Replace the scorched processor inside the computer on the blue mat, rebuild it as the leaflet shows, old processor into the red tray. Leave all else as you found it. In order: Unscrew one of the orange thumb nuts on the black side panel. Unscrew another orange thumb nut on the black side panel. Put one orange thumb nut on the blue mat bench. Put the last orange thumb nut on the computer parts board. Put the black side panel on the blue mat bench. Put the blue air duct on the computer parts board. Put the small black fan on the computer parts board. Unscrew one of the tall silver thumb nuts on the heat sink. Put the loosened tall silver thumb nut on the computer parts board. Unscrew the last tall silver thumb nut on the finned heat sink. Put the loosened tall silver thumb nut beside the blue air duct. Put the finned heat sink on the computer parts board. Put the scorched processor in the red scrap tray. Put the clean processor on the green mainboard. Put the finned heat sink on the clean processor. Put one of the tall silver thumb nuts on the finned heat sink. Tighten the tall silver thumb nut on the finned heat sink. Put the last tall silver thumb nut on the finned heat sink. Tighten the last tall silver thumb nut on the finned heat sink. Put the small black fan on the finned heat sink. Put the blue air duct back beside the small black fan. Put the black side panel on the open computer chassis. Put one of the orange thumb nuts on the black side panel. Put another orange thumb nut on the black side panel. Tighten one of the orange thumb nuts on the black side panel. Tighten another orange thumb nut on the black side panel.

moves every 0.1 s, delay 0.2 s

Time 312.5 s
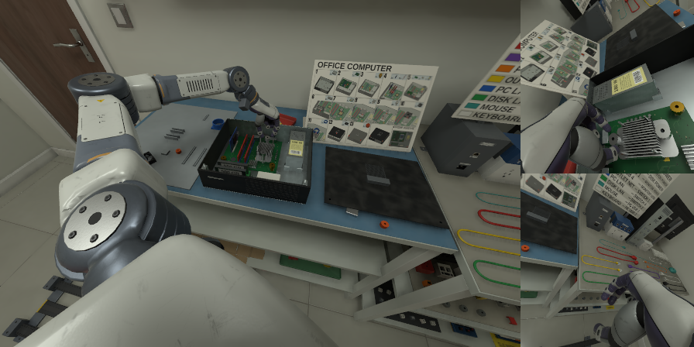C548 R614584253500600500571500571037t515520624i524573625m506573625r490540566l478539560e616546155 L507612401499600500402499478012t515473625i515433626m507458573r490459564l478460557e418554350 E545548

L502499498500459499500t506501500r500501501e501496500
L501499498500456500500
L501500500500454500500t501500500l500501501
L500501501500450500500
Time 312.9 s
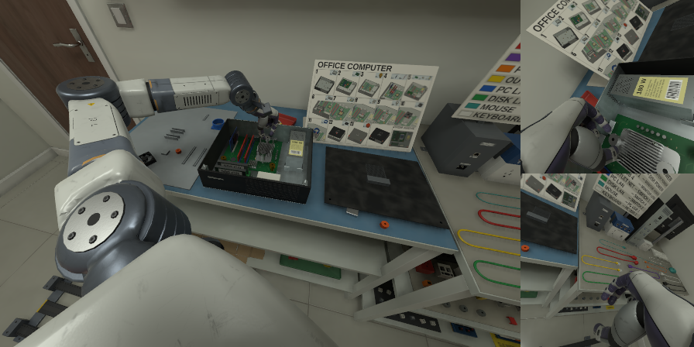C548 R614584253500600500571500571037t515520624i524573625m506573625r490540566l478539560e616546155 L507612401500600500429500429013t515473625i515433626m507456574r490459566l479460559e415554348 E545548

L500501501500444501500t499500500
L500500500500438501500
L501500500500434501500e558489524
L501501500500434501500e559487520
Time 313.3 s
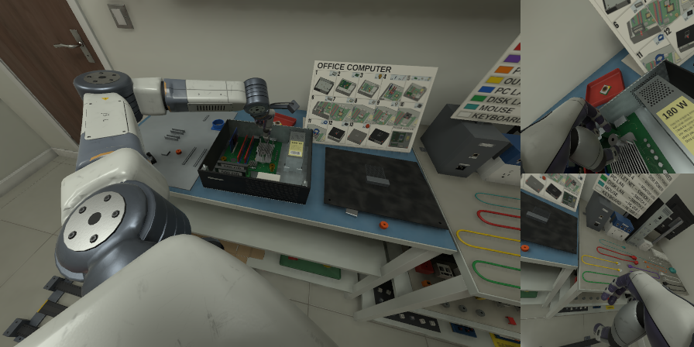C548 R614585253500600500571500571037t515520624i524573625m506573625r490540566l478539560e616546155 L507612401501600500488500401013t516473624i515433626m507456574r490460566l478461560e424553353 E545548

L501500500500435501500
L500499499499435501500e556498512
L500501499498433501500e555495508
L500502499498440501500t500495500i500505500e547491504
